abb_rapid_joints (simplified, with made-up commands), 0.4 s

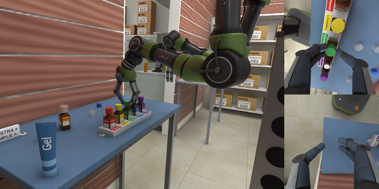R joints -13 3 113 -37 -104 -115, 477 -182 945, -3 6 -100, -42 90 7, 34, tips 0 -26 145, 12 25 147, -12 25 147. L joints -3 -14 120 -14 -72 -156, 419 228 886, -6 -2 -100, 93 35 -6, 20, tips 0 19 144, 12 -18 146, -12 -19 146. Torso joints 686. Base. Camera -155 765 1091, 66 -72 -22, -73 -68 4
T_ROB_R: MoveAbsJ [-13.4,3.2,113.1,-36.5,-104.3,-114.7], v10, fine, tool0;
T_ROB_R: g_MoveTo 34.2;
T_ROB_R: Set_thumb [0.0,-26.2,145.1];
T_ROB_R: Set_index [11.5,24.9,146.8];
T_ROB_R: Set_middle [-11.5,25.3,146.6];
T_ROB_L: MoveAbsJ [-2.8,-14.1,120.2,-14.5,-72.3,-156.5], v10, fine, tool0;
T_ROB_L: g_MoveTo 19.8;
T_ROB_L: Set_thumb [0.0,18.6,143.9];
T_ROB_L: Set_index [11.5,-18.0,145.9];
T_ROB_L: Set_middle [-11.5,-18.6,146.2];
Set_torso [685.7];
Set_base [0.0,0.0,0.0];

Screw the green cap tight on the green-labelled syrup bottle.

T_ROB_R: g_MoveTo 34.3;
T_ROB_R: Set_thumb [0.0,-25.8,145.1];
T_ROB_R: Set_index [11.5,25.6,146.3];
T_ROB_R: Set_middle [-11.5,25.1,146.7];
T_ROB_L: MoveAbsJ [-6.8,-11.6,117.9,-29.5,-84.1,-127.6], v150, fine, tool0;
T_ROB_L: g_MoveTo 23.5;
T_ROB_L: Set_thumb [0.0,19.7,143.7];
T_ROB_L: Set_index [11.5,-19.7,145.7];
T_ROB_L: Set_middle [-11.5,-20.4,146.0];
Set_base [-0.1,0.0,0.0];
